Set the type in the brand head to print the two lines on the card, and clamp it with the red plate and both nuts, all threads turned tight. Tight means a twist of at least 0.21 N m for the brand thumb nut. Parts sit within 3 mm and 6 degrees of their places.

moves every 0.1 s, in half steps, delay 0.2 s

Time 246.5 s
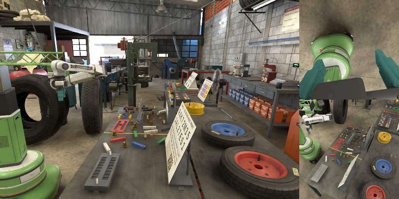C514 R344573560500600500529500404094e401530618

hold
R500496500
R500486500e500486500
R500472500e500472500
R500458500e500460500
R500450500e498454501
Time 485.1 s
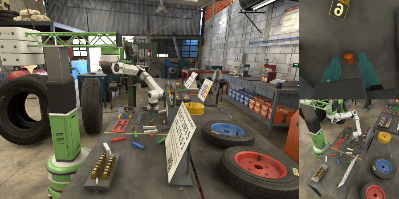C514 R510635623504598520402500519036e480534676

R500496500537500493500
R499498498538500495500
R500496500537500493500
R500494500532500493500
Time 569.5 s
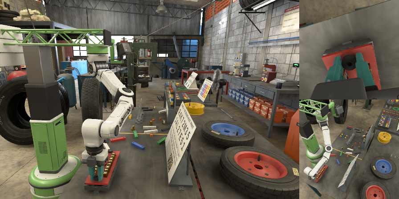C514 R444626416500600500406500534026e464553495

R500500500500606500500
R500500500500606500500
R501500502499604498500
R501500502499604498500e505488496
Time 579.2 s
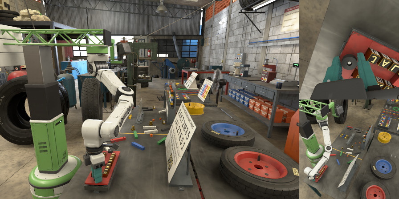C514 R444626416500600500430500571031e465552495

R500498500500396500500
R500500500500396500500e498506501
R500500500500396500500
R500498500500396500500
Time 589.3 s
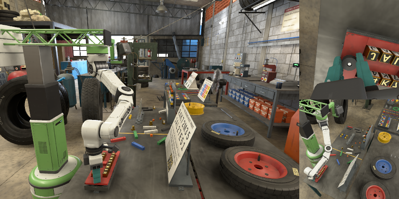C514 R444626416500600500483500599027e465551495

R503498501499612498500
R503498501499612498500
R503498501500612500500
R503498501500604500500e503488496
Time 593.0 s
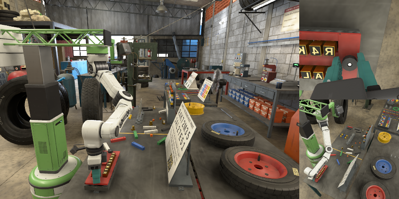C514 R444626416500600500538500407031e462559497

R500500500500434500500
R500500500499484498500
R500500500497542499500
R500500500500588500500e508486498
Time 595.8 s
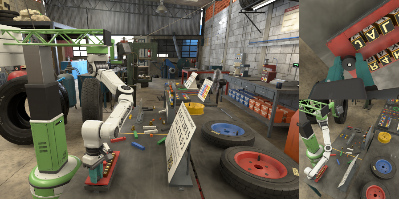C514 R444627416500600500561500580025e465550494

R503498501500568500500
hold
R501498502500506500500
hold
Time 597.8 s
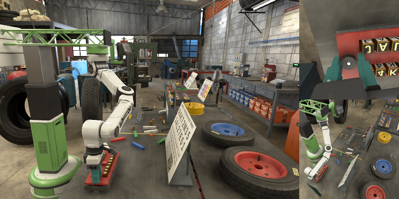C514 R444627416500600500477500597031e465551495

R498498501500394500500
R500500500500394500500e497504499
R500500500500394500500
R500500500500394500469
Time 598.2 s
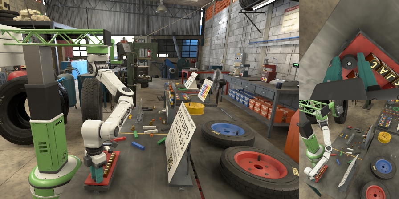C514 R444627416500600500415500553031e465552495

R498500501500396500500
R500498500500402500500e498504501
R500498500500438500500
hold
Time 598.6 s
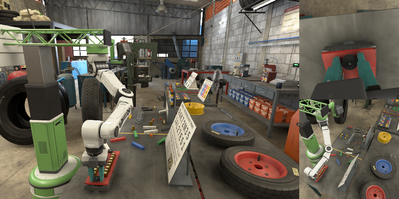C514 R444627416500600500402500479031e464554496

R502500499500508500500
R500500500500520500500
R501500502500516500500
hold
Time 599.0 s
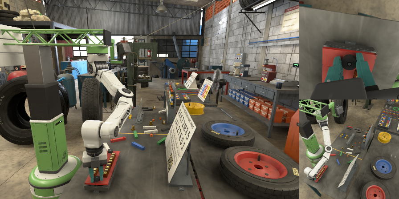C514 R444627416500600500403500476027e464554495

hold
R501500502500526500500
R501500502500550500500
R502500499500560500500
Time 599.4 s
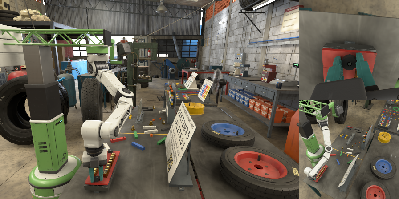C514 R444627416500600500401500486027e464554496

R502500499500556500500e502490495
R500500500500536500500
hold
hold
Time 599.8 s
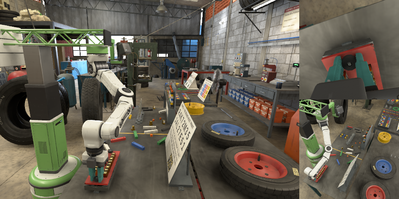C514 R444627416499600500402499522026e464553495

hold
R501498502501502497510
R501498502501502497505
R501500502500502500500
hold
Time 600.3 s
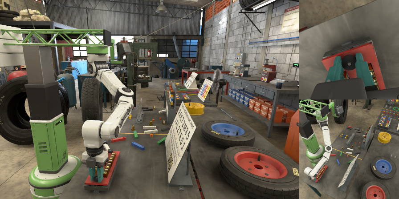C514 R444627416500600500403500523026e464553495

hold
hold
R500492500500500500503
R500480500
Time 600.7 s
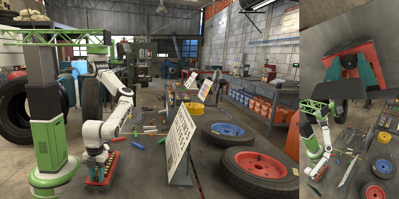C514 R444627417500600500403500524031e465553495

R499466503500496500500
R500454509500486500500
R501456524500468500500
R502470546500444500500
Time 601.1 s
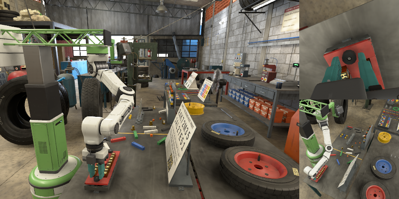C514 R444620417500600500402500519034e467551496

R503486561500422500500e543514548
R503496570500408500500e541524556
R503504574501404502500e535534558
R502506572501404502500e529538559
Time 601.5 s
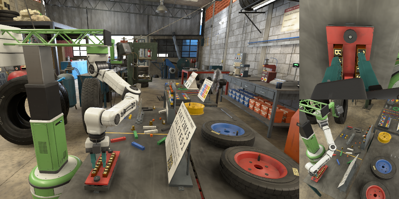C514 R445616429501600499406500467034e476553506

R504506572503406501500e523540560
R503504574501404502500e517542563
R504504576500400500500e513546567
R504504576500398500500e505550569
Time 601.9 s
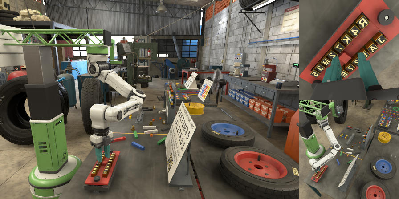C514 R446617445500600499450499413034e481562520

R503504574501400502500e504546567
R504504572501406502500e512524561
R502506568503410501500e520504555
R503508565502414499500e510512557
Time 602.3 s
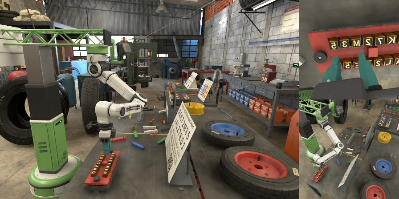C514 R446618461500600499521499402034e483571535

R502514555500430500500e495528554
R500520536501454502500
R500524518503476501500
R501524506
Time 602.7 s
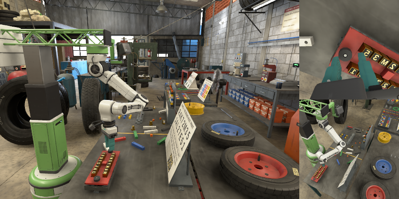C514 R447621472500600499566500425034e484575546

R501522502500498500500
R500516500
R499510498500500500466
hold
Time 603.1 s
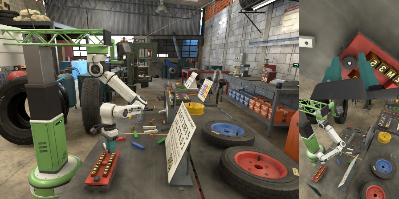C514 R447626473500600500569500428034e482578548

hold
hold
hold
hold
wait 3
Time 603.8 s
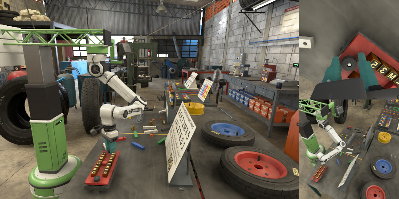C514 R447626473500600500569500428031e482578547

hold
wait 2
R500500500499544498500e517476494
R500500500499590498500
R501500502500608500500e533450486
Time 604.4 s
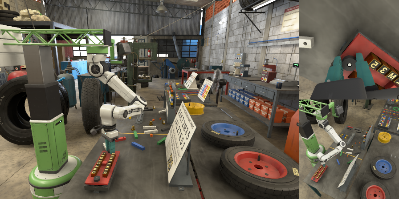C514 R447627473500600500567500425026e483576547

R500498500500610500500
R501498502502610499500e528450484
R499498503502608499500
R499498503502608499500e522452482
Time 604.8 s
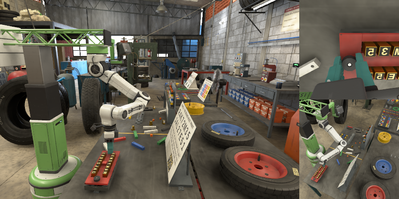C514 R447627473500600500504500400025e488569545

R499498503502610499500
R499498503501610497500e518454482
R500498504501610497500
R500498504502610499500e514456482
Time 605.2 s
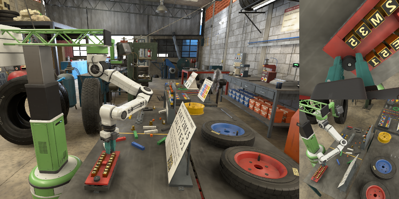C514 R447627472499600500424499435025e494557540

R500498504502610499500
R500498504502610499500e511456481
R503498505501610497500
R503498505501610497500
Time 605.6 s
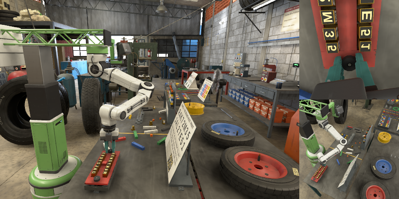C514 R447627472499600499401499511025e496548537

R503498505501610497500e505462482
R503498505501610497500
R504498505501602497500
R504498503501564497500e501476488
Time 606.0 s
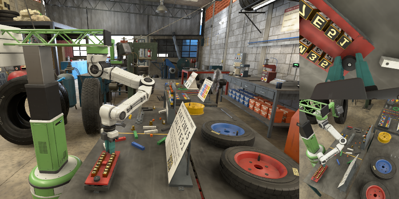C514 R446627473499600499439500579025e497541533

R504498503501524497500
R504498503501506497500
hold
R504498503501506497500
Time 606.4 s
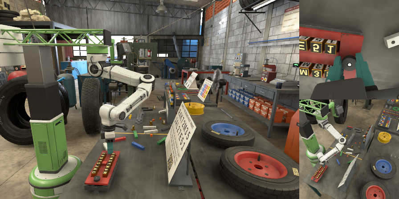C514 R446627473499600500473500596025e497538532

R504498503501526497500
R504498503501548497500
R504498503501560497500
R504498503501558497500e499482489
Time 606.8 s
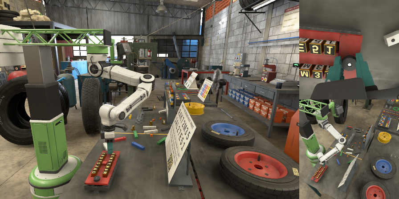C514 R446627473499600500485500599025e497537531

R504498503502538499500
hold
hold
hold
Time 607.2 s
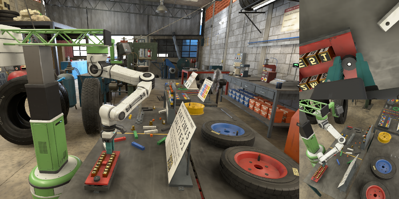C514 R447627473500600500518500598026e497535530

R501498502499500498510
R501498502499500498505
hold
hold
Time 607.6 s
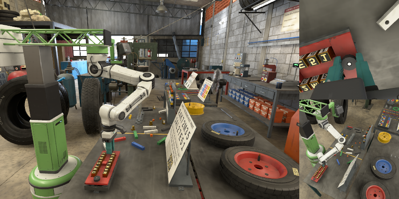C514 R447627473500600500518500598026e497535530

hold
hold
hold
hold
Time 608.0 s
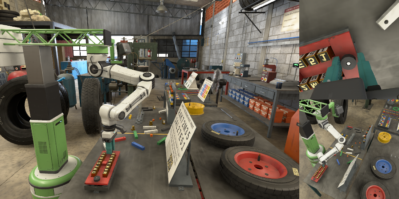C514 R447627473500600500518500598031e497535530

R498494501
R498486501
R496470500500500500514
R489452501
R479434502e502458490
R465422502e497450481
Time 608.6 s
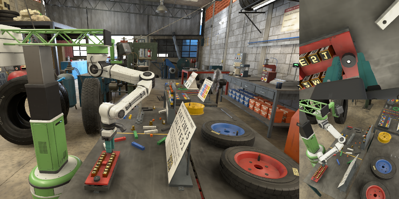C514 R446622473500600500518500598031e497532530

R457422503e494456478
R459430502e491462478
R468446502e494470483
R476462501
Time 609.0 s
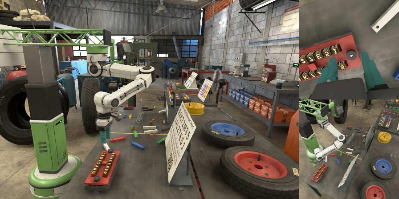C514 R439606474500600500518500598045e497522526

R487478502
hold
hold
hold
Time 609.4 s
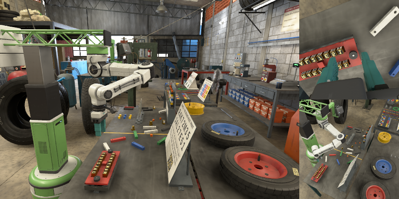C514 R435599474500600500518500598045e496519524

hold
hold
hold
hold
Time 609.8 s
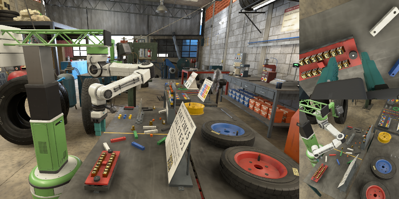C514 R435599474500600500518500598045e496519525

hold
hold
hold
hold
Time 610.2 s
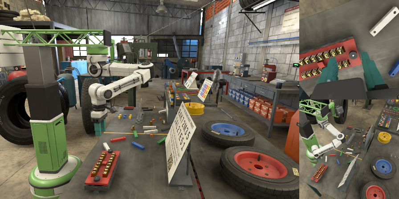C514 R435599474500600500518500598045e496519525

done
